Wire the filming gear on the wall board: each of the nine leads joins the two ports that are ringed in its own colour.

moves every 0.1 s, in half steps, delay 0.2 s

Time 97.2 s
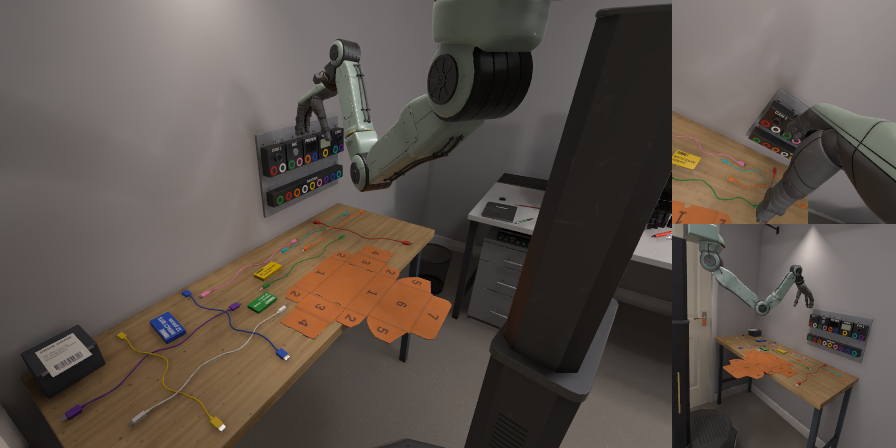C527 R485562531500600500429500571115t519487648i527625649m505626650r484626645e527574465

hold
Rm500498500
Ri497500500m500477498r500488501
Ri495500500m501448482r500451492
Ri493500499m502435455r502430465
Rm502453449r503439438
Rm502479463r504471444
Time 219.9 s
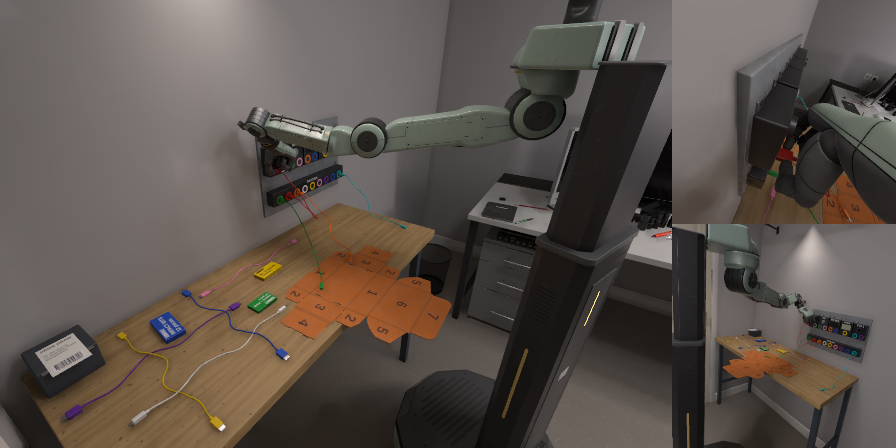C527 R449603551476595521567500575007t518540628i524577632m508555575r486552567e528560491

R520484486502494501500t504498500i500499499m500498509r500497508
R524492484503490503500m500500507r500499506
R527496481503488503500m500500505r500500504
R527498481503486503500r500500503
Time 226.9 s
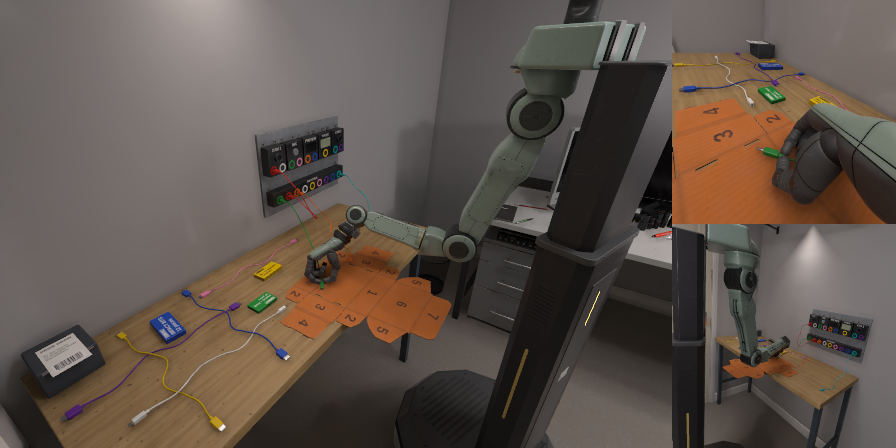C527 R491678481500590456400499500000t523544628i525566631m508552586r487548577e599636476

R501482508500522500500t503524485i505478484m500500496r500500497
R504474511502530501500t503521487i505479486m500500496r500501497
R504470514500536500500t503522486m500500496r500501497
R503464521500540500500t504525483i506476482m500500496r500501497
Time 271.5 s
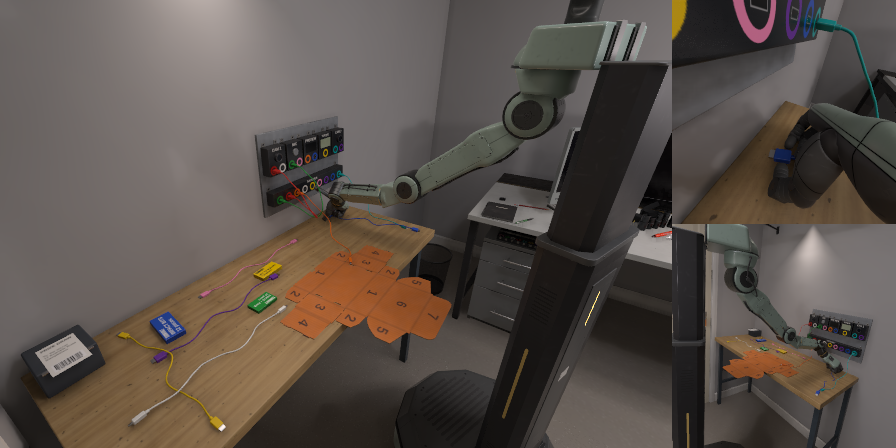C527 R496679613461589523550500586015t523532629i523581630m508552589r486548580e567604517

hold
Rt499501501i500499501
Rt499504501i500496501
Rt499505500
Ri500495500
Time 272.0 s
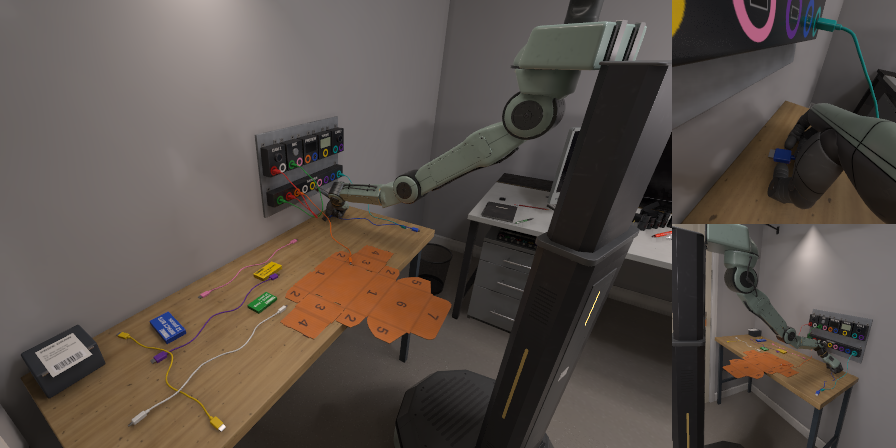C527 R496679613461589523550500586014t523532629i523580630m508552589r486548580e567604517

Ri501495500
hold
Rt499502501i501496501
Rt499498500i499500500
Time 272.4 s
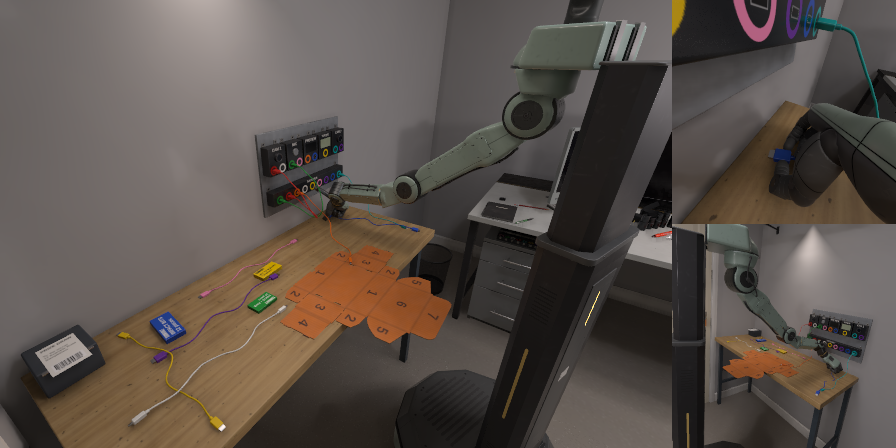C527 R496679613461589523550500586008t523536628i524574630m508552589r486548580e567604517

Rt500508497i501491496m500500499r500500498
Rt501520490i503481488m500500496r500500496
Rt503529484i506473482
Rm500500496r500500496
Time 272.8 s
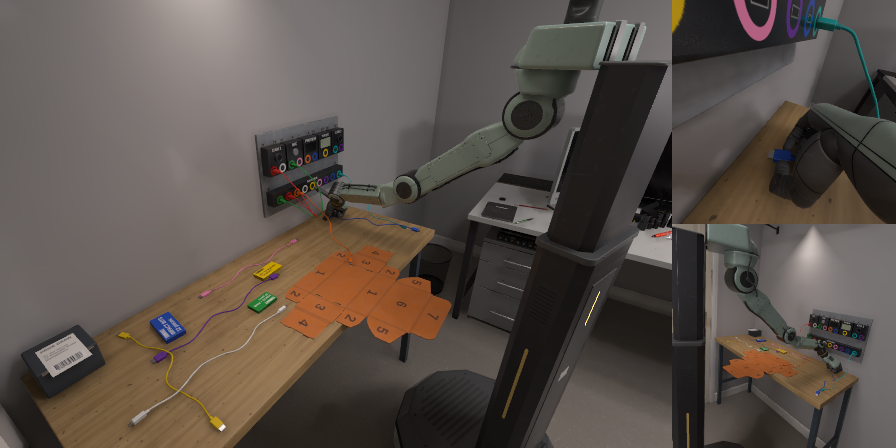C527 R496679613461589523550500586005t524538627i526572630m508552588r486548578e567604517

Rt503528484m500500496r500500497
Ri504473482m500500496r500500497
Rm500500496r500501497
R504508498m500500496r500501497
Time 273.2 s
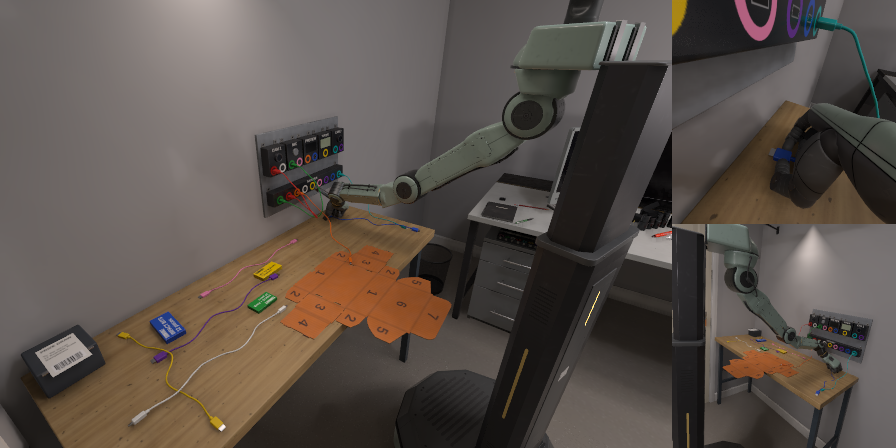C527 R496679613461589523550500587004t524539628i525572630m508552582r486548573e567604517

R510494495
R516474490498502499500t502528483m500500497r500501497
R524454484500506500500
R532448475500510500500t502528482i506473481m500501498r500501498
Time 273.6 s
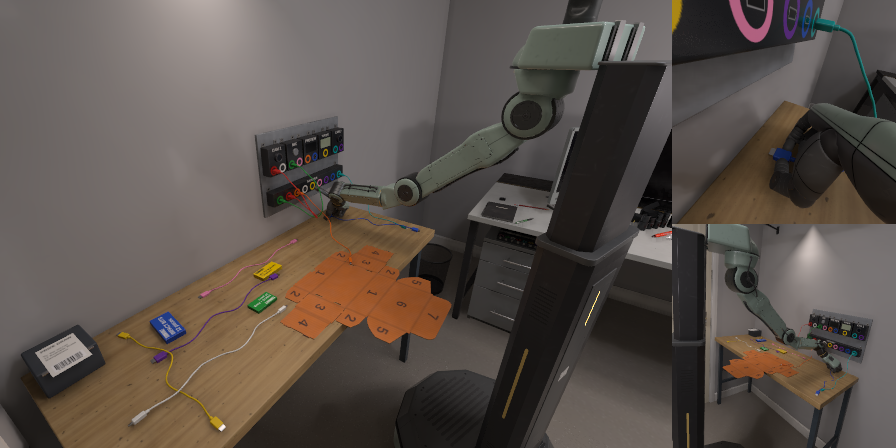C527 R498677612462590523551500586004t524539628i524572630m508552578r486550570e570608514

R538448469500512500500r500501498
R543440469500514500500
R547430470500516500500
R543418481500514500500
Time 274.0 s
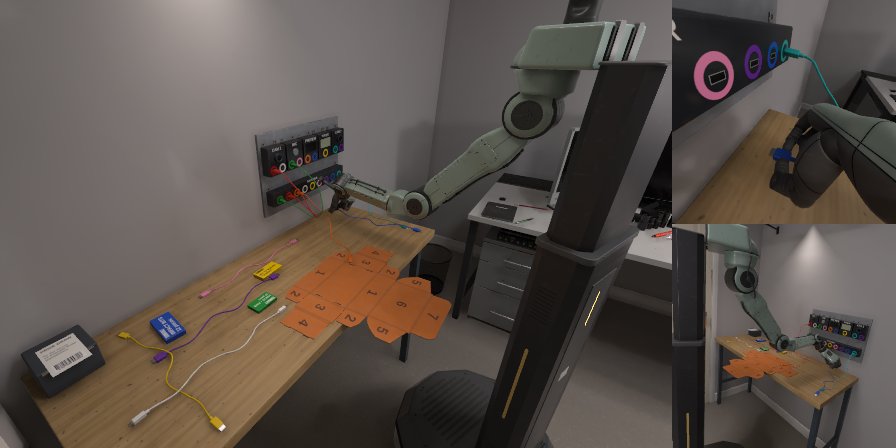C527 R506664606464589526558500581004t524539628i524572630m508553576r486551567e577617507

R537408497
R528404516498502499500
R522410530
R509434545t501527483m500501499r500501500
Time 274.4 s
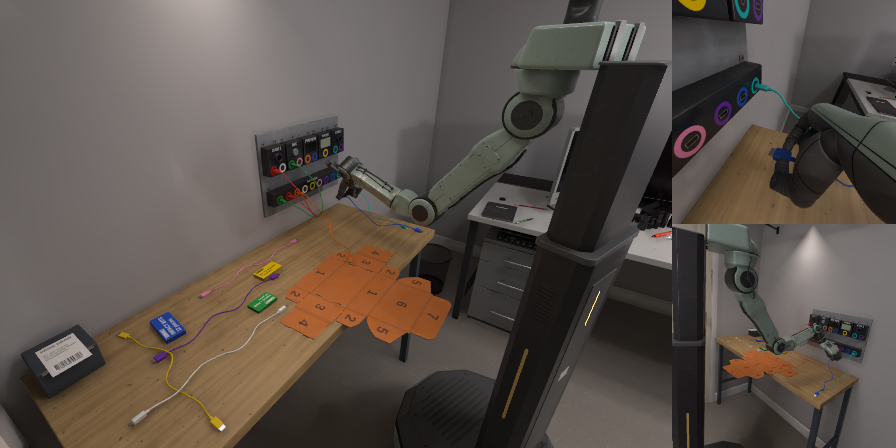C527 R514645605465589529563500577004t524539628i524572630m508553576r486551567e579619507

R495464554t501524486i505476485m500501498r500501499
R487484555t500520489i504479488m500501497r500501498
R483494547t499516491i503483490r500501498
R491498529t500518490i504481489m500501499r500501500
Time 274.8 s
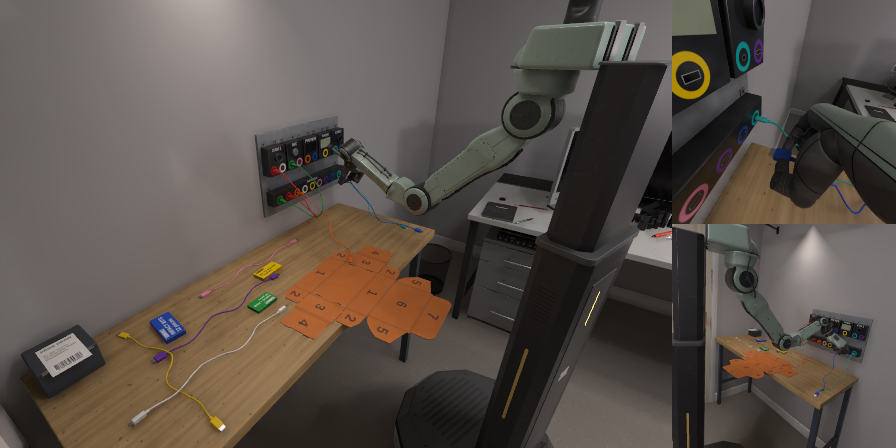C527 R514635616465590528563500577005t524539628i524572631m508554574r486552566e575611515

Rt502521488i505478486m500500501r500500501
Rt503522488
Rt502518491i504481489
Rt502514493i503484491m500500499r500500499
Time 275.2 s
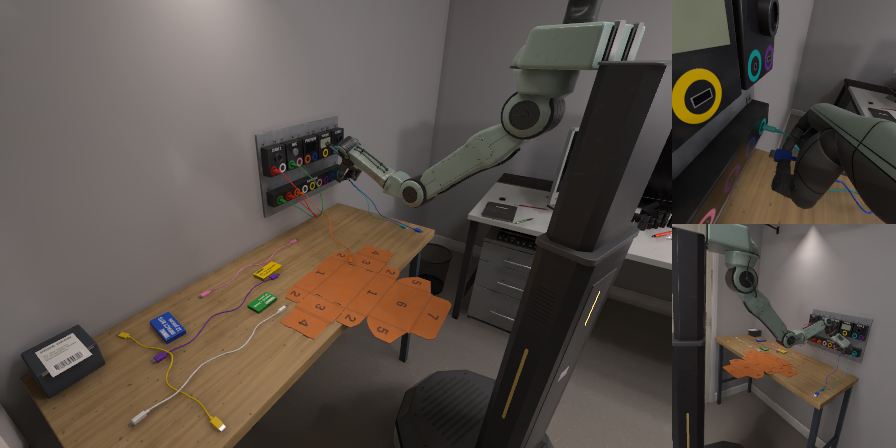C527 R513635620465589528563500577005t522539628i524572631m508554574r486552566e574609518

Rt502512494i503486492m500501500r500500499
Rm500500501r500500501
R500500500
R493500505503502503500
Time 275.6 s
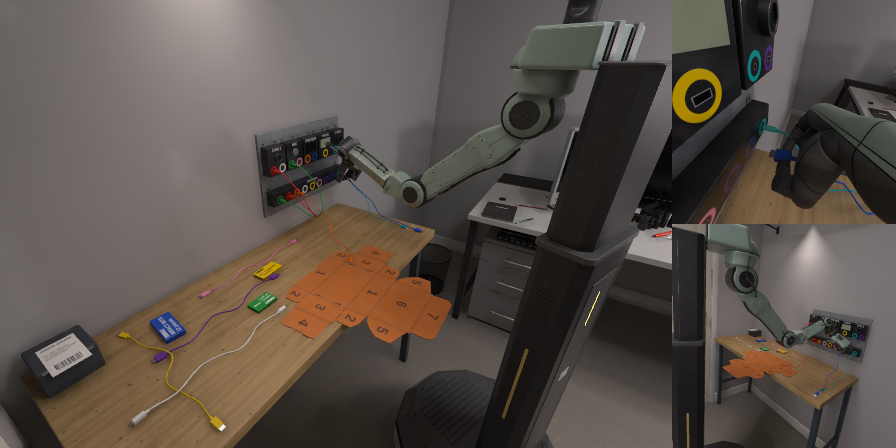C527 R513635620465589528563500577006t522539628i524572631m508555574r486552566e574609518

R485502511506506508500
R480504514509506511500
R480504514511506512500
R482502511508506509500
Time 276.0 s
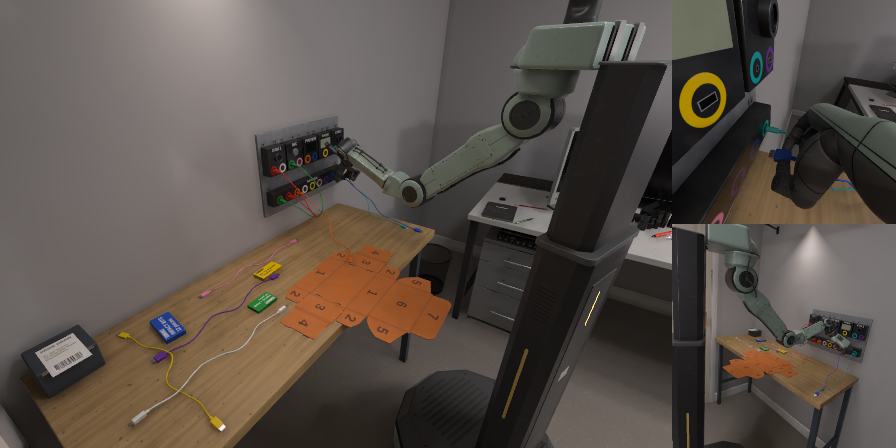C527 R510635622462586533566500575005t522539628i525572631m508554575r486552567e573608518

R486500509
R492498506
hold
hold
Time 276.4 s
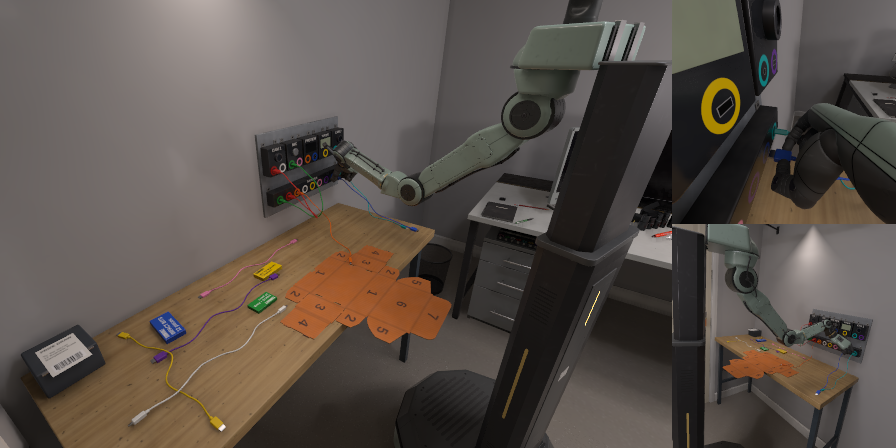C527 R506635624459583537568500573005t522539628i525572631m508554575r486552567e571606518

hold
R502500501
hold
R497500503
R495500506
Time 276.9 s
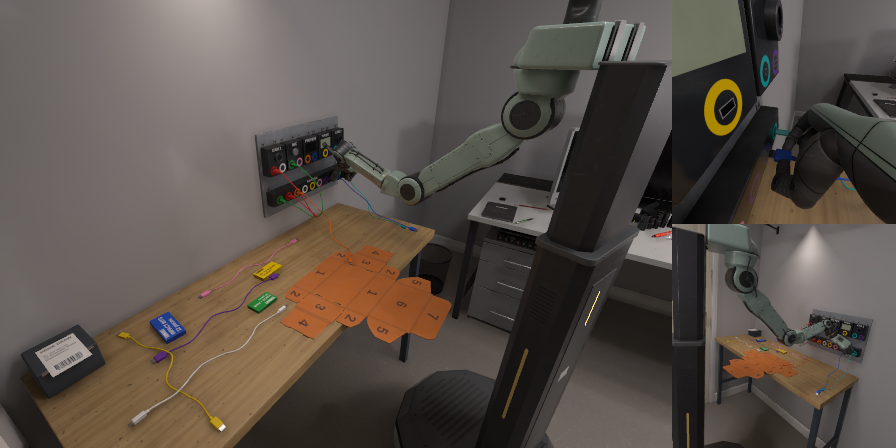C527 R507635625459583537568500574005t522539628i525572631m508554575r486552567e571606518

R496498505
hold
R499500502
R497502500
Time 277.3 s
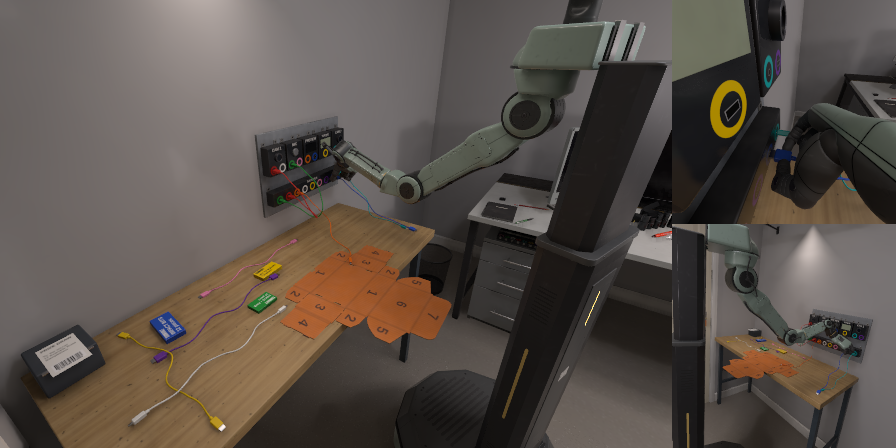C527 R506635625459583537568500574005t522539628i525572631m508554575r486552567e571605519

R496500502t502514494i502485491r500499500
Rt503517492i503482489
R497500503t504520490i505480487
Rt504523488i505477485
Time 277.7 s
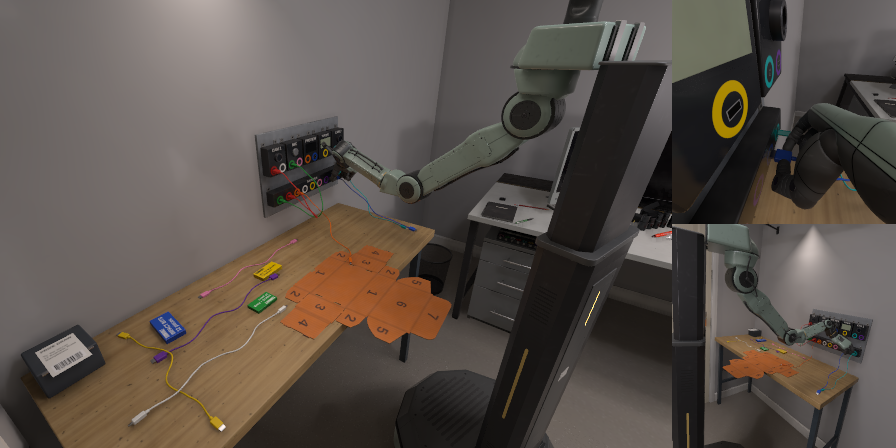C527 R506635625459583537568500573005t521539628i524572631m508554575r486552567e570605519

Rt504525486i504475483
Rt505528484i506473480
hold
hold
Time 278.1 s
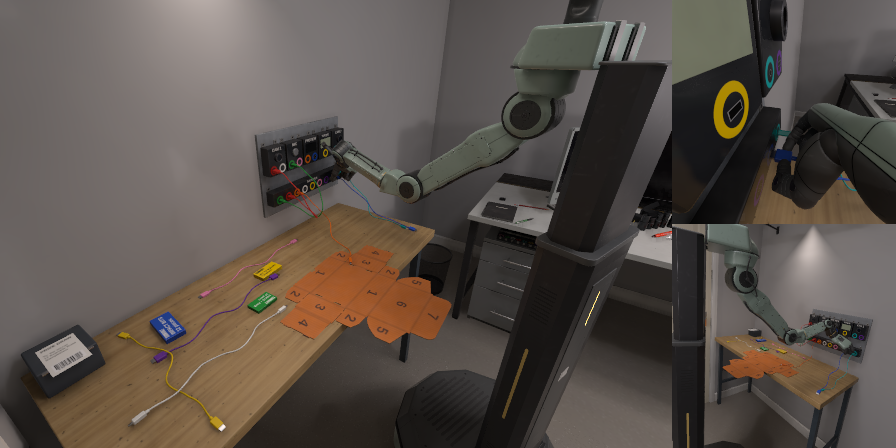C527 R506635625459583537568500574005t521539628i524572631m508554575r486552567e570605519

R499500502
R500500500
hold
R500502500
R499504502
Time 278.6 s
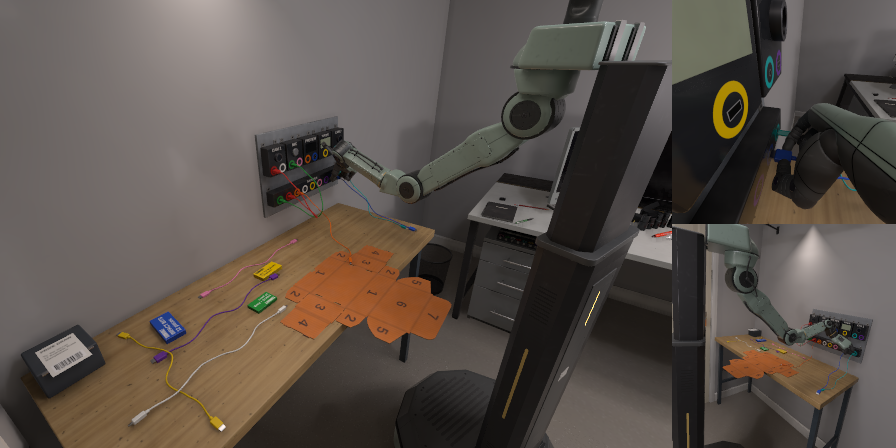C527 R506635625459583537568500574005t521539628i525572631m508554575r486552567e571605519

R497502503t505526486i505474482
R496502505t505522488i505477485r500501499
R495502506t505525487i505475483
R495502506t506528484i506473480
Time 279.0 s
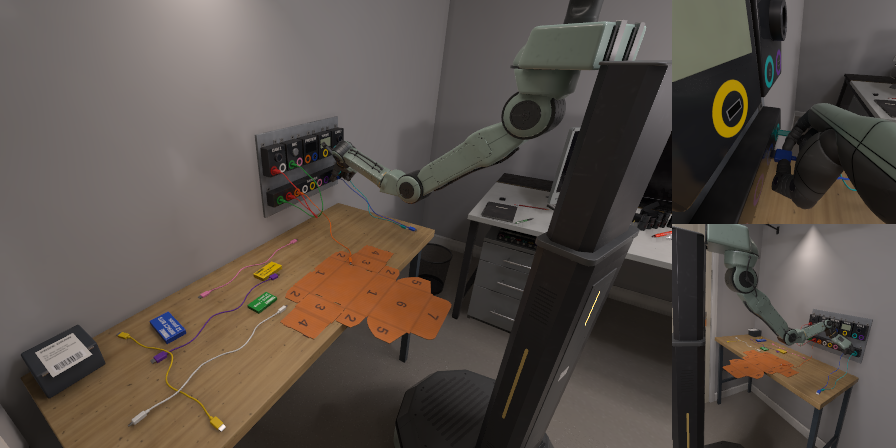C527 R506635625459583537568500573005t521539628i524572631m508554575r486552567e570605519

R495502506r500500501
hold
hold
R498502499
R504502493
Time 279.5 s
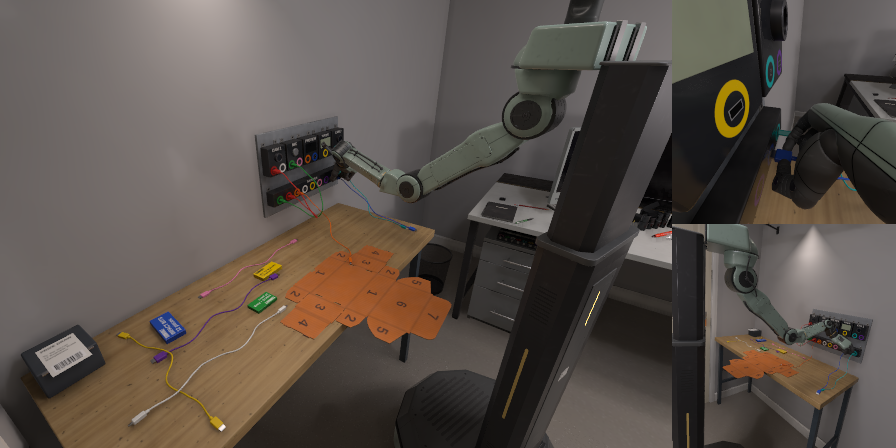C527 R505635626459583537568500573005t521539628i524572631m508554575r486552567e570605519

R510502488
R519500484
R522498484t504524487i505475483r500500499
R520500486t504520490i504479486m500501498r500501498
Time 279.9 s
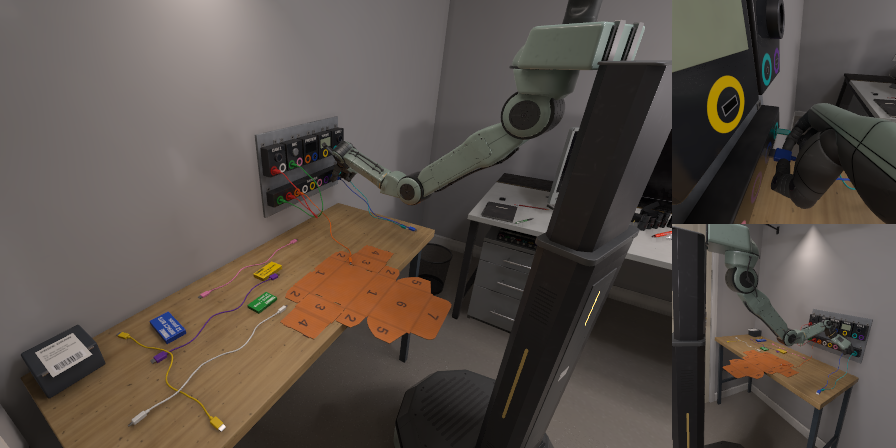C527 R507635624459583537568500574005t522539628i524572631m508554575r486552567e572608517

R511500491t503516492i503482489m500501497r500501497
Rt503512495i502486492m500501498r500500499
Rm500499500
hold
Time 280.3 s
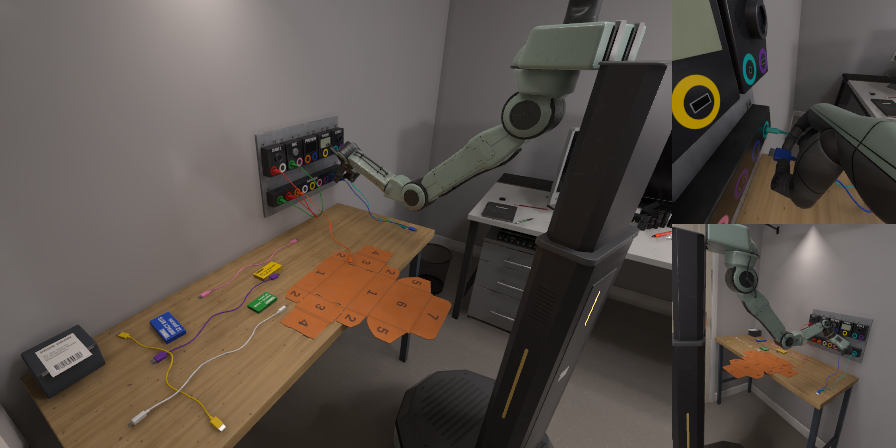C527 R510635621459583537568500574006t523539628i529572631m508555573r486553565e574611516

Rm500499502r500500501
hold
hold
hold
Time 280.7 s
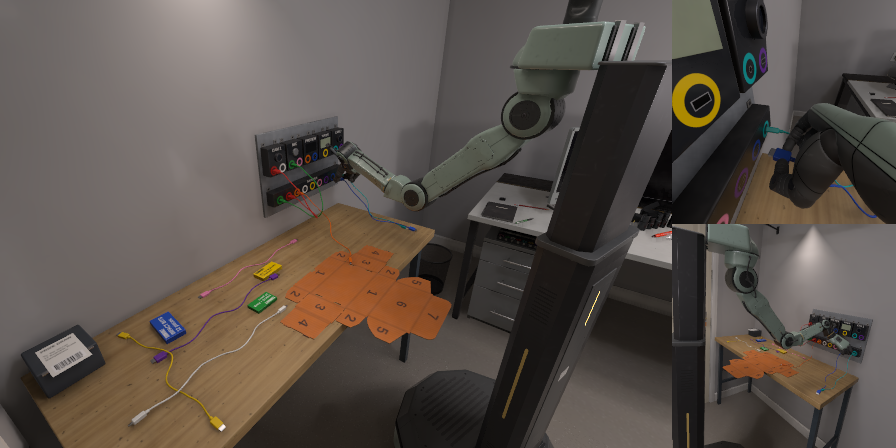C527 R510635621459583537568500574006t524538628i524572630m508554574r486552566e574611516

hold
hold
hold
R496498505500494497500
R492498509498488496500
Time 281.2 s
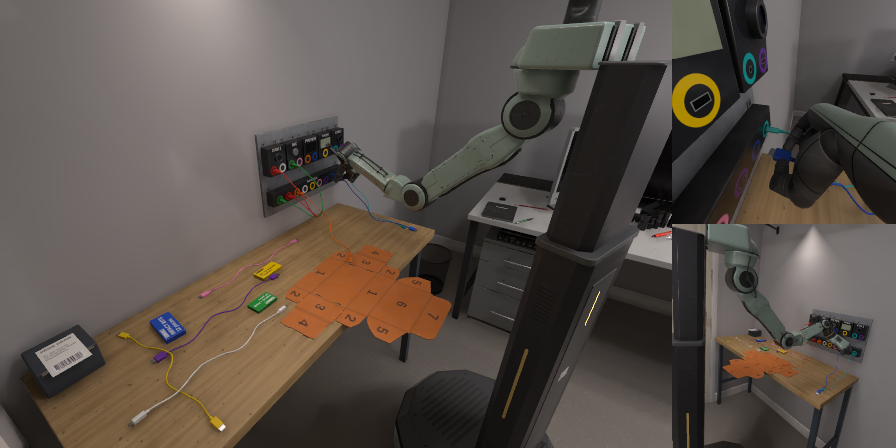C527 R510635621459583537568500574006t524538628i524572630m508554575r486552566e574611516

R491498513498486496500
R492498512500488494500
R491498508
R489500506
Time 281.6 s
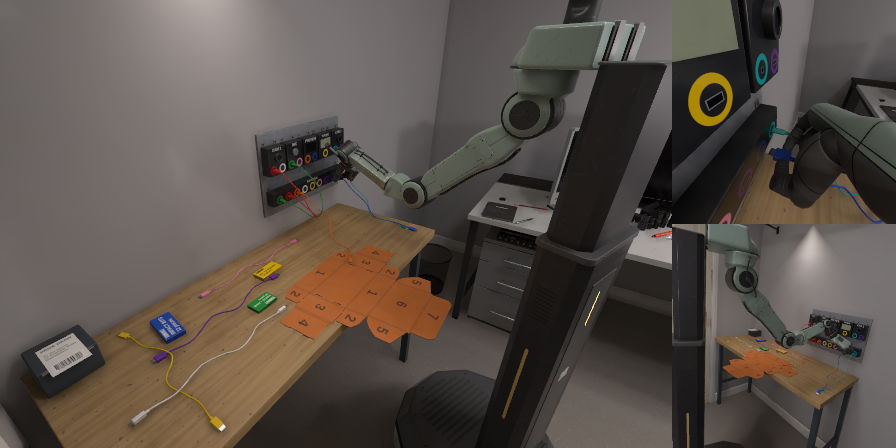C527 R508635623459585533561498579006t524538628i524572630m508554575r486552566e574609518

R495500503500498500500
hold
hold
R500498500
